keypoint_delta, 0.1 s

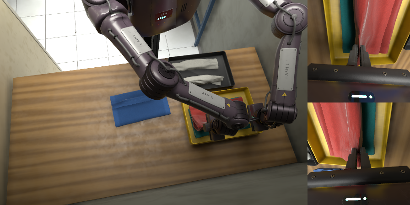R 273 921 210, -4 98 21, 17 21 -96, 8. L 452 917 247, -4 98 20, -17 -20 96, 5. Base. Camera 1012, 3 94 33, 100 -3 0

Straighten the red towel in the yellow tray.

R499500501502500498503500498 L500498500500500501502501493 B500500500
